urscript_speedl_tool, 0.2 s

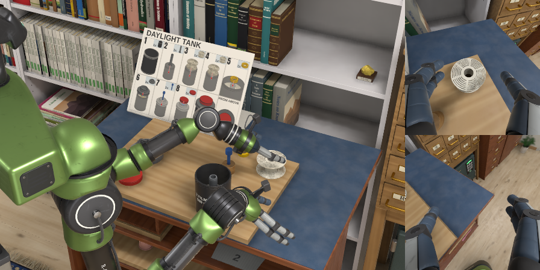R 182 1173 1227, 72 66 21, 29 0 -96, 124, tips 0 -71 145, 12 70 146, -12 70 147. L 188 1197 1555, 65 62 44, 56 0 -83, 104, tips 0 61 145, 12 -59 147, -12 -60 147. Camera 1313, 0 59 81, 100 1 0

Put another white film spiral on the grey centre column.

speedl(in_tool([0.000, 0.000, 0.000, 0.00, 0.00, 0.00]), a=5) # right
rq_move(5) # right
set_thumb([0.000, 0.000, 0.000]) # right
set_index([0.000, 0.000, 0.000]) # right
set_middle([0.000, 0.000, 0.000]) # right
speedl(in_tool([0.033, -0.016, 0.107, 0.06, -0.01, -0.05]), a=5) # left
rq_move(45) # left
set_thumb([0.000, 0.000, 0.000]) # left
set_index([0.000, 0.000, 0.000]) # left
set_middle([0.000, 0.000, 0.000]) # left
